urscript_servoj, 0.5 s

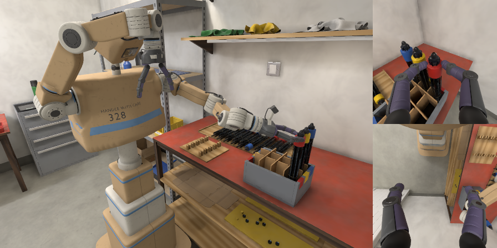R joints 154 -19 -138 56 69 96 -156, 282 33 1269, 0 0 -100, 0 100 0, 126, tips 0 -74 146, 0 74 147. L joints 70 21 -71 64 28 -78 147, 694 363 1094, 75 60 -28, 63 -78 0, 25, tips 0 20 145, 0 -22 146. Torso joints 518. Base. Camera 933 -395 1447, -69 61 -39, 67 74 -4
servoj([2.6922, -0.3237, -2.4088, 0.9808, 1.2077, 1.6683, -2.7213]) # right
rq_move(0) # right
set_thumb([0.000, -0.074, 0.146]) # right
set_index([0.000, 0.074, 0.147]) # right
servoj([1.2216, 0.3634, -1.2448, 1.1252, 0.4866, -1.3677, 2.5728]) # left
rq_move(204) # left
set_thumb([0.000, 0.020, 0.145]) # left
set_index([0.000, -0.022, 0.146]) # left
set_torso([0.518])
set_base([0.000, 0.000, 0.0000])

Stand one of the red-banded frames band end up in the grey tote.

servoj([2.6881, -0.3248, -2.4073, 0.9766, 1.2036, 1.6715, -2.7241]) # right
servoj([1.2084, 0.3582, -1.2350, 1.1140, 0.4839, -1.3583, 2.5727]) # left
rq_move(233) # left
set_thumb([0.000, 0.013, 0.143]) # left
set_index([0.000, -0.010, 0.143]) # left
set_base([0.000, 0.000, 0.0001])
